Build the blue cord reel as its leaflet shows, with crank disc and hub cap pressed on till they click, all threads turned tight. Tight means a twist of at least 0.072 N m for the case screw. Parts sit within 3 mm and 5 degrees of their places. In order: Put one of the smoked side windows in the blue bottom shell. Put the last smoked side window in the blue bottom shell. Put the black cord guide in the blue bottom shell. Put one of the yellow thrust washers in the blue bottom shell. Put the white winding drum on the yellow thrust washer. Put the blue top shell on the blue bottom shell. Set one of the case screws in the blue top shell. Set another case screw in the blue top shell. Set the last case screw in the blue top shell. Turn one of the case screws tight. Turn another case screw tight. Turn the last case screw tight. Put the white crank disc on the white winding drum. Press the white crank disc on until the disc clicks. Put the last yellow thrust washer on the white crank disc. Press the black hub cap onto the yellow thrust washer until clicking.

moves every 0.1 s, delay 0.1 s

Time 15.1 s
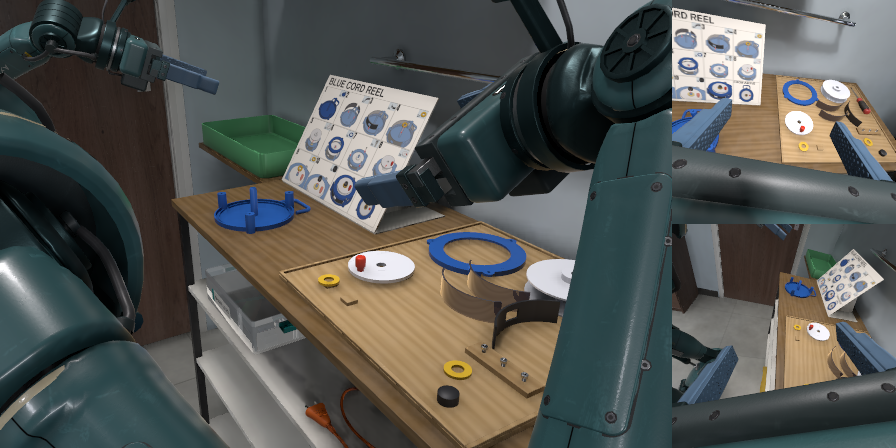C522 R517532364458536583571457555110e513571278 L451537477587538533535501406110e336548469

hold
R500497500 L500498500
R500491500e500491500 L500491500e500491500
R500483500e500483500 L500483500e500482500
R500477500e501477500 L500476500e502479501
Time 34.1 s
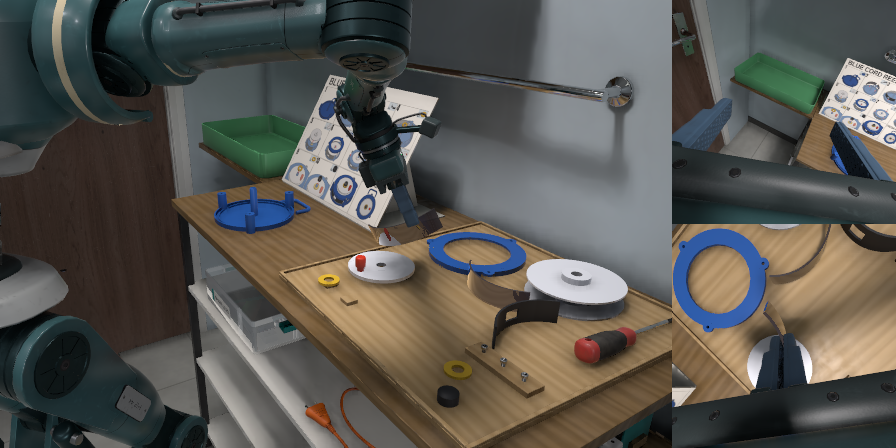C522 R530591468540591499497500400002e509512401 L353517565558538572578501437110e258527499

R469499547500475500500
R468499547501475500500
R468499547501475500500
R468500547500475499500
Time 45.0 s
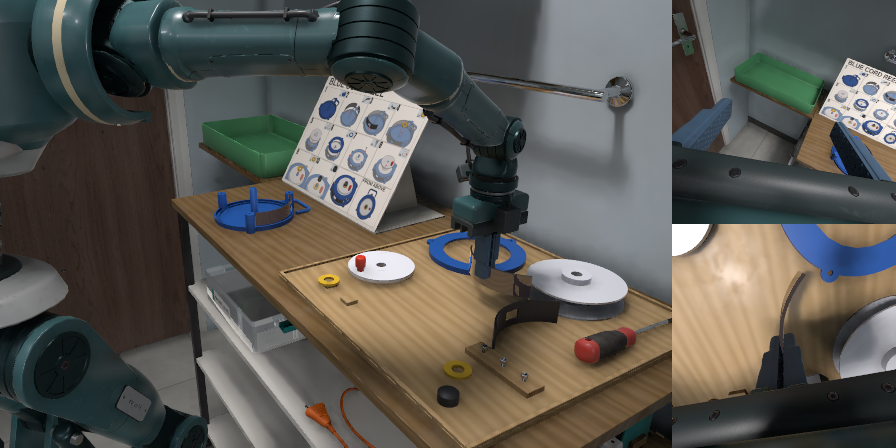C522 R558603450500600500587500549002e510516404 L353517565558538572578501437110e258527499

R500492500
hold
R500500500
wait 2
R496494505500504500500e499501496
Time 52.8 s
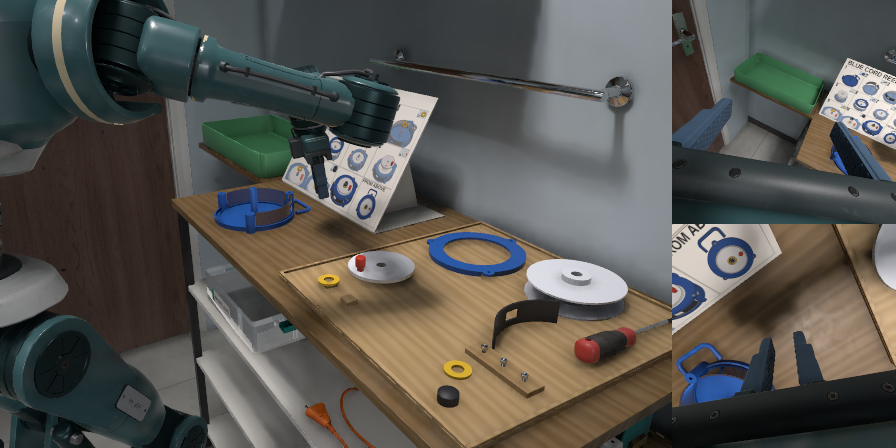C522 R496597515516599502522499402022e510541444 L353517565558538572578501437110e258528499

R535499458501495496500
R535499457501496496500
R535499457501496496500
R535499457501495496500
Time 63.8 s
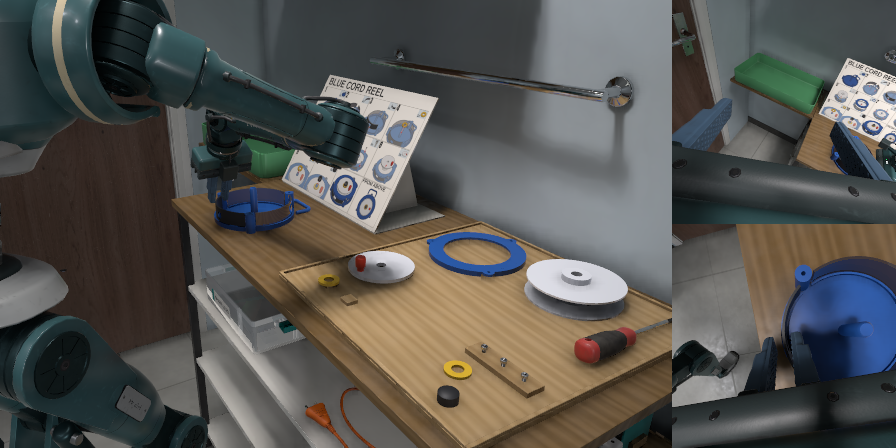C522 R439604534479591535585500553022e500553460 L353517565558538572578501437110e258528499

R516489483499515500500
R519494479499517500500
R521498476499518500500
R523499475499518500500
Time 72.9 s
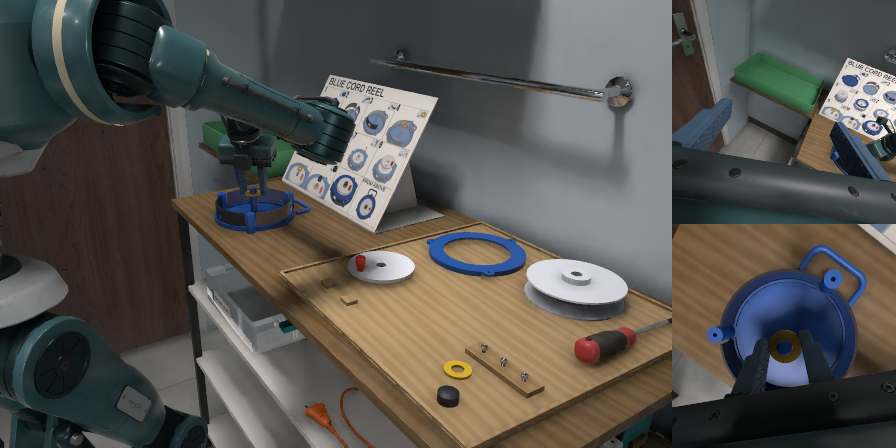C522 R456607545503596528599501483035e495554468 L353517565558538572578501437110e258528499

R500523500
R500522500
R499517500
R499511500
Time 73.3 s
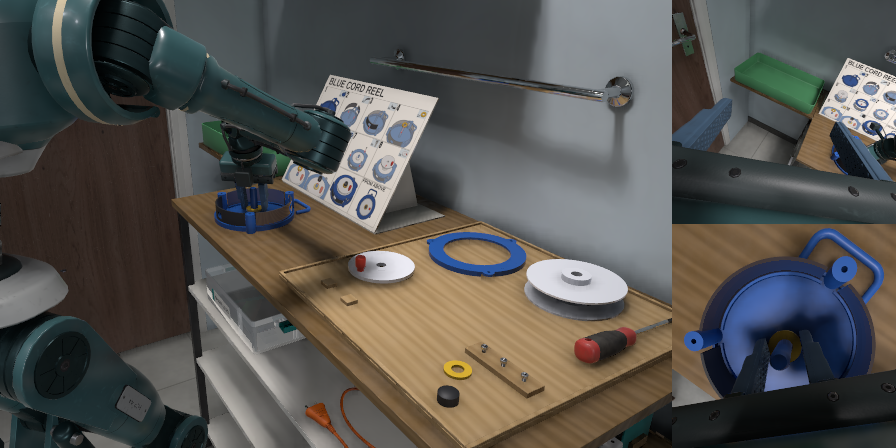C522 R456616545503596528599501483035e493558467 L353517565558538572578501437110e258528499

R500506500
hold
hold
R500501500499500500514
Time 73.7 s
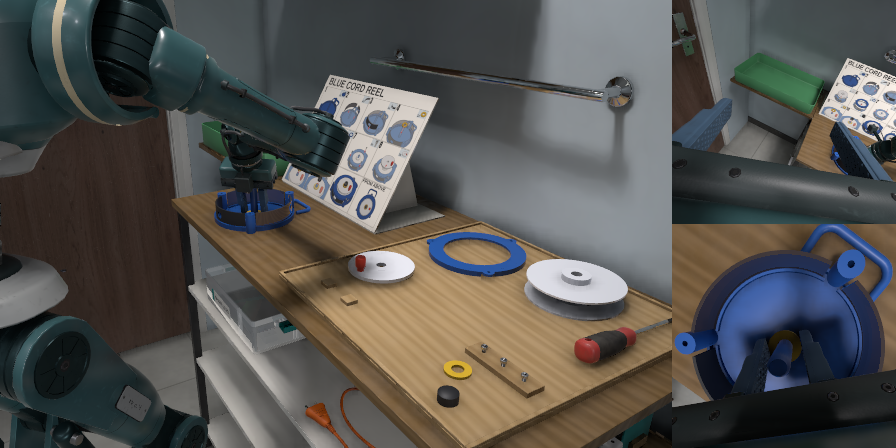C522 R456618545503596529599501483035e492559467 L353517565558538572578501437110e258528499

hold
hold
hold
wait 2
R501492500
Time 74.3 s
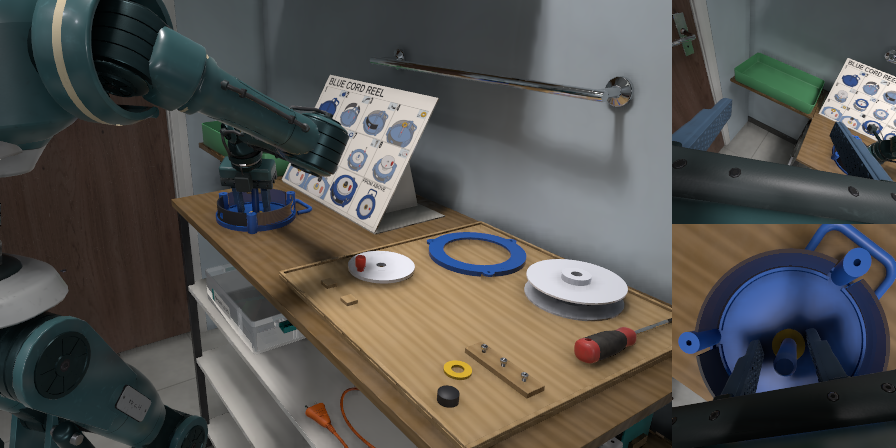C522 R456618545503596528599501483049e492559468 L353517565558538572578501437110e258528499

R501482500
R500468500
R500460500500500500513
R503461498
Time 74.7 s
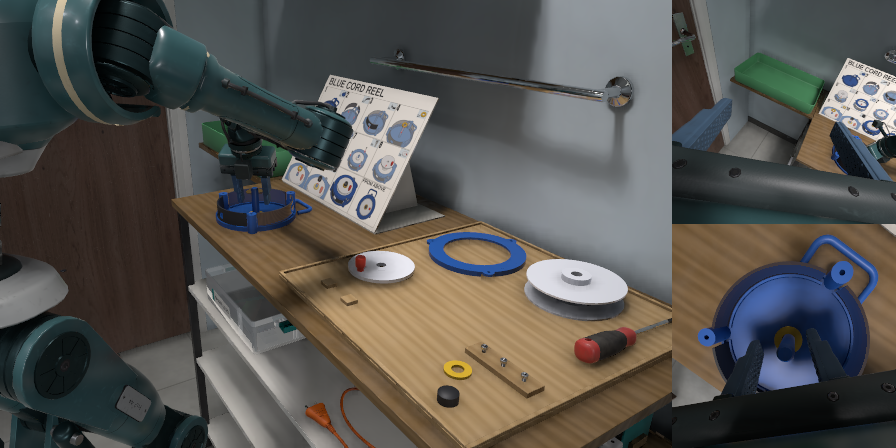C522 R456609545504596528599501483049e494556468 L353517565558538572578501437110e258528499

R508470495500502500500
R520479487501505500500
R532488480501509500500
R541495473502512500500
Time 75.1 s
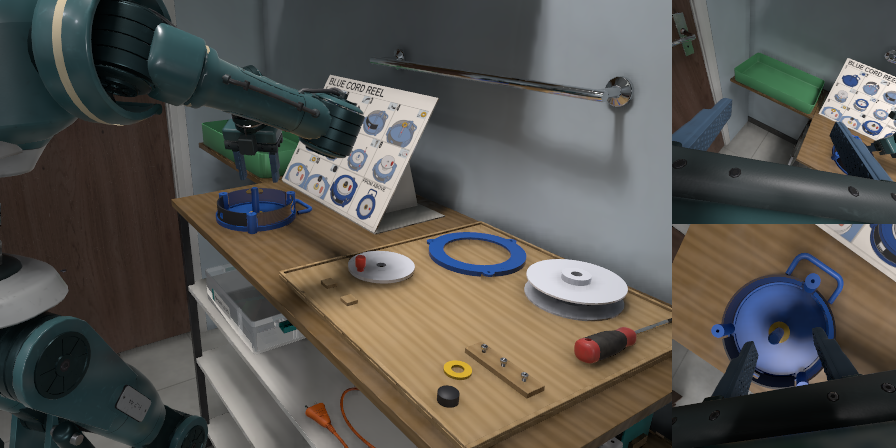C522 R462597542505596529598501478062e498551466 L353517565558538572578501437110e258528499

R546498470502513500500
R548500469502513499500e520485457
R547500469501512499500
R547500469501512499500
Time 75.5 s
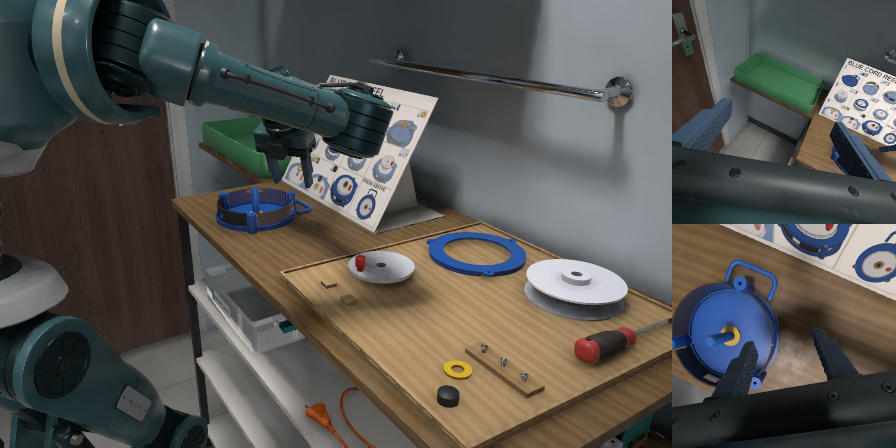C522 R483596527512595530591501459062e509545445 L353517565558538572578501437110e258527499

R548500469501513499500
R548500469502513499500
R548500468502513499500
R548499469501513499500
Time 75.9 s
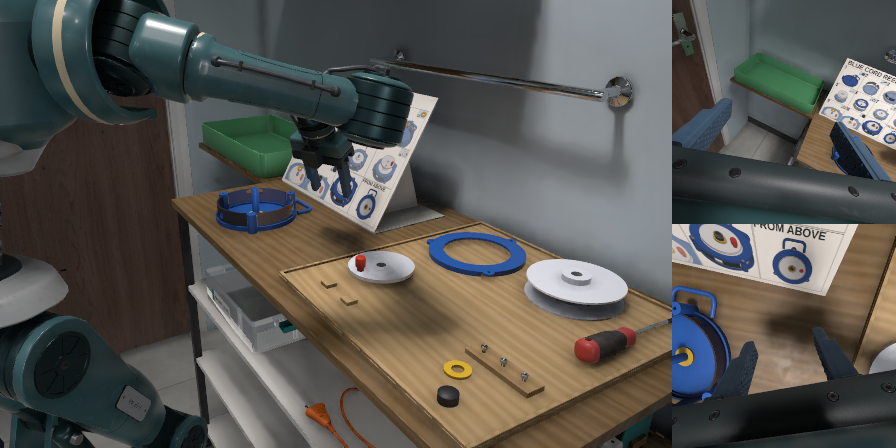C522 R504595514520594530582501442062e513536427 L353517565558538572578501437110e258527499

R548500468501513499500
R548500468501513499500
R547500468501512498500
R547499469501512498500
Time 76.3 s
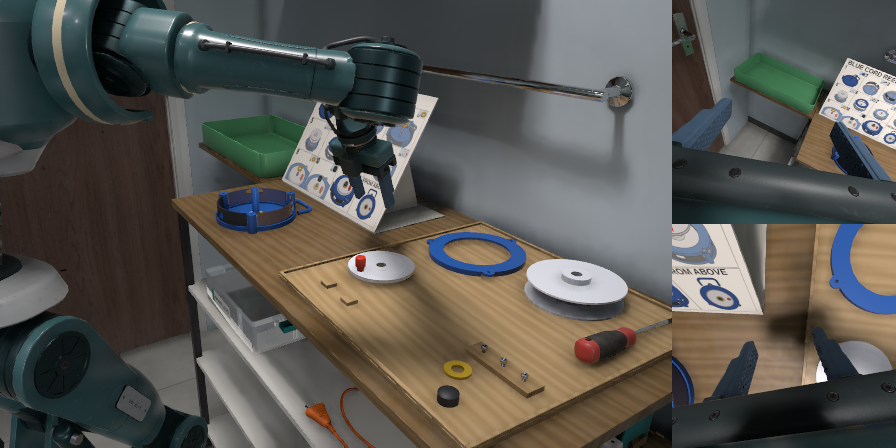C522 R521595503526593527571501430062e513529417 L353517565558538572578501437110e258527499

R548500467501513498500
R548500467501513498500
R547500467501513499500
R547499467500513499500
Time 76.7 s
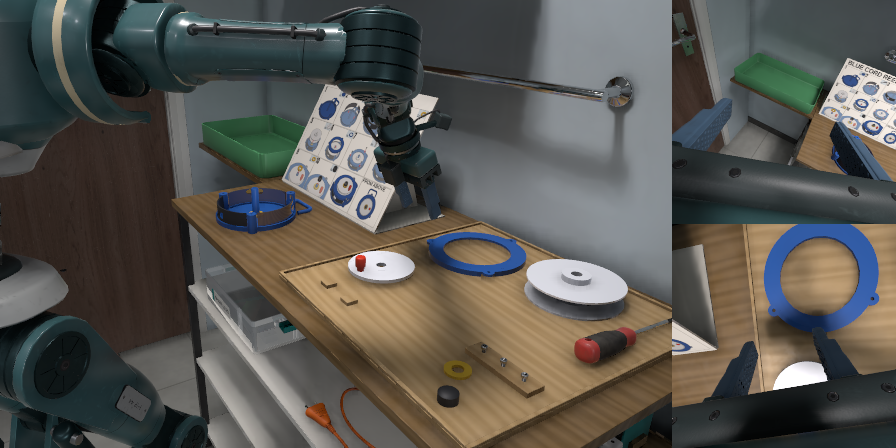C522 R544594488534591523555501416062e511518407 L353517565558538572578501437110e258527499

R547499467500513498500
R547500468501513497500
R547500467501513498500
R547499467500513498500
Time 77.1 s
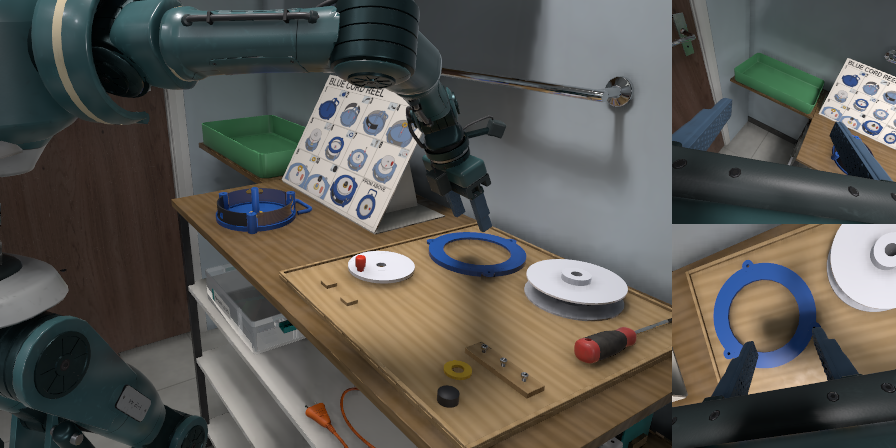C522 R561594476539590518540501408062e510516405 L353517565558538572578501437110e258527499

R547499467500512498500
R547500467500512498500
R546502467500512498500
R542507470499510498500
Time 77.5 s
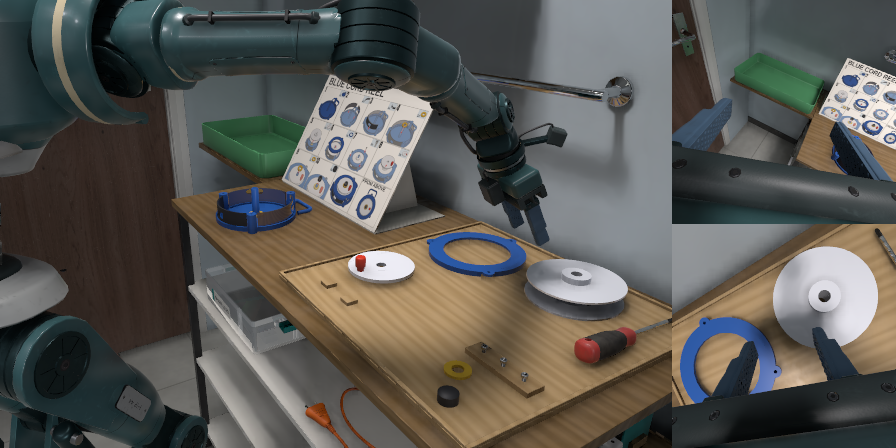C522 R581594462544589511523501403062e511516406 L353517565558538572578501437110e258527499

R538512474499507498500
R527514482500504499500
R516513489
R507508495
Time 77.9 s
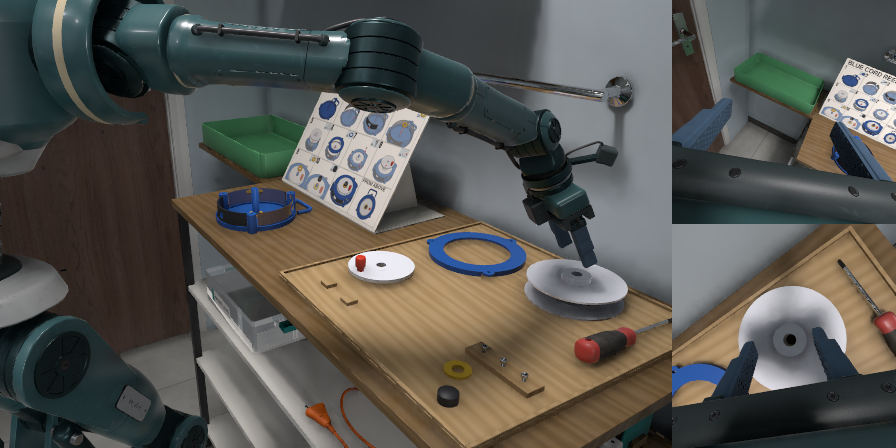C522 R596599452546589507514501401062e512524411 L353517565558538572578501437110e258527499

R502503498499500499500
R500500500
hold
hold
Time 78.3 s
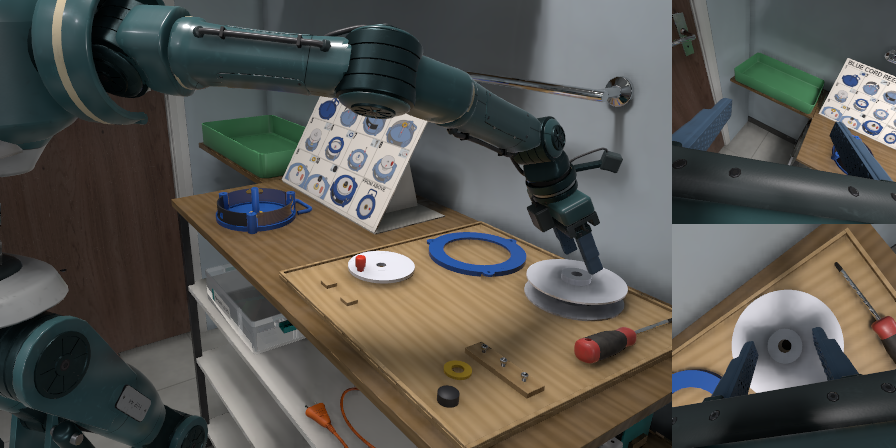C522 R596600452547588506514500401062e512525411 L353517565558538572578501437110e258527499

R501507502500500500492
R501514503
R500518502
R500516500
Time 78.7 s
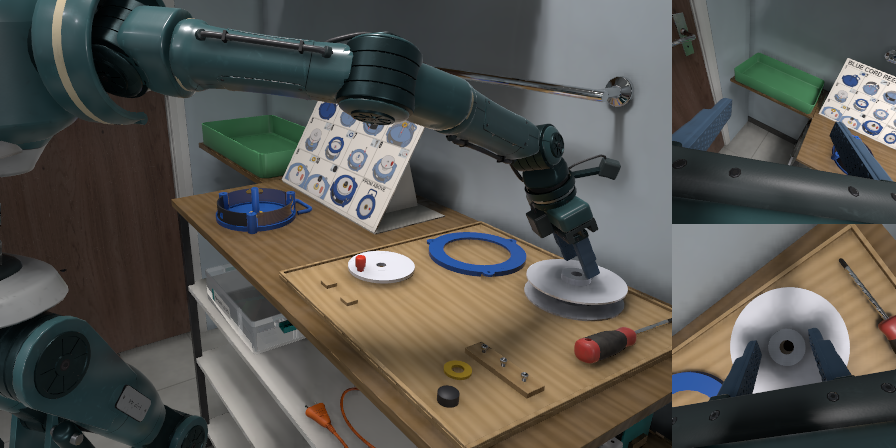C522 R597603453547588506514500401054e512527413 L353517565558538572578501437110e258527499

R500510500
hold
hold
R500499500500500500460
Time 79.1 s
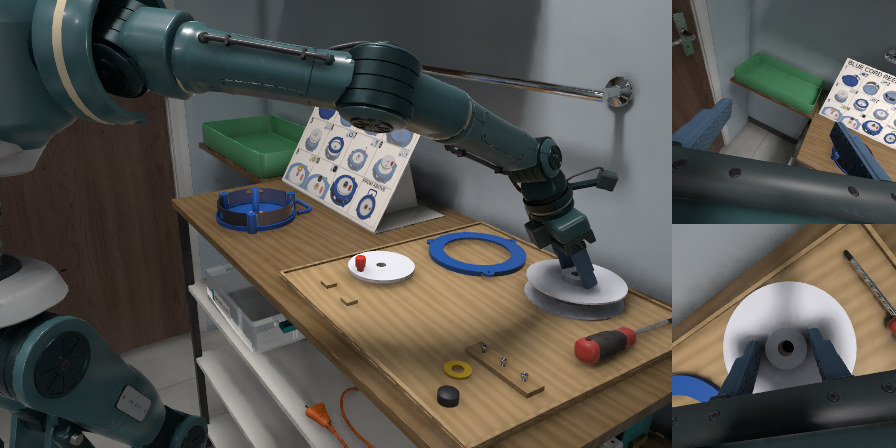C522 R597607453547588506514500401054e512529414 L353517565558538572578501437110e258527499

R500500500500500500460
R500500500501500500460
R500500500500500500460
hold
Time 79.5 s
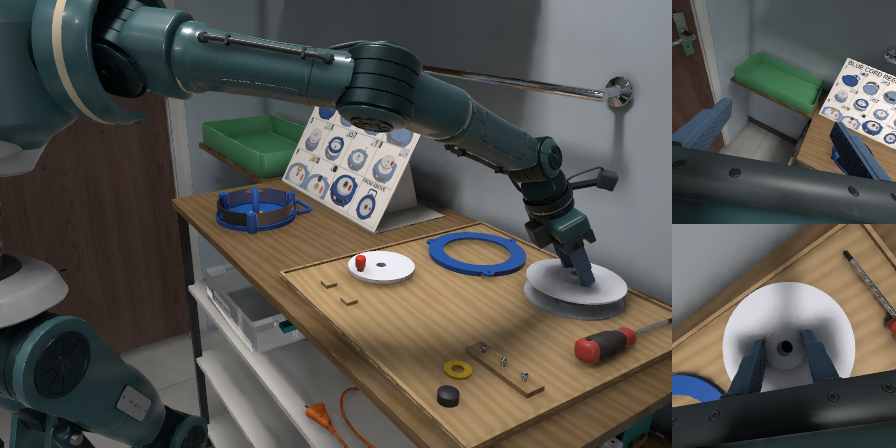C522 R597607453547588506514500401040e512529414 L353517565558538572578501437110e258527499

hold
R500499500
R500495500
R500489500
R500483500
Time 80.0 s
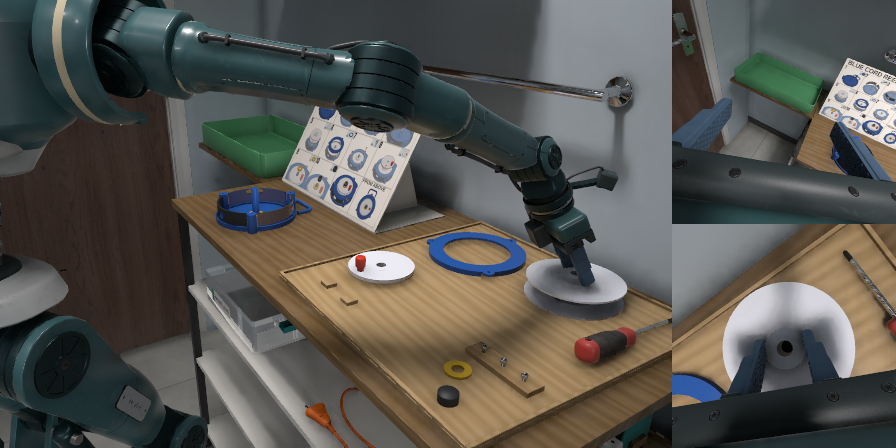C522 R597606453546588506514500401040e512529414 L353517565558538572578501437110e258527499

R500480500
R500481499
R500485500
R500492500
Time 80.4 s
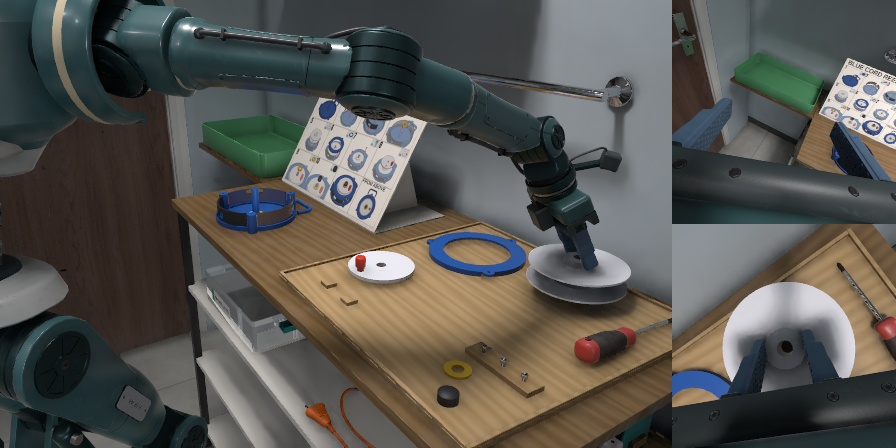C522 R597598452547588506514499401040e512524411 L353517565558538572578501437110e258527499

hold
hold
hold
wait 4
R496495503501497500500
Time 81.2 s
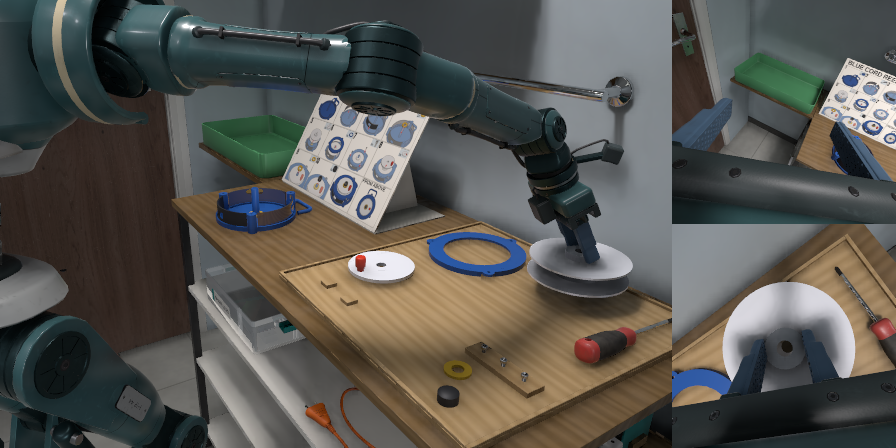C522 R597597452547588506514500401040e512524411 L353517565558538572578501437110e258527499

R490489507501494500500
R479483513500490500500
R470483520500488500500e495481483
R462486524500487500500e494483483
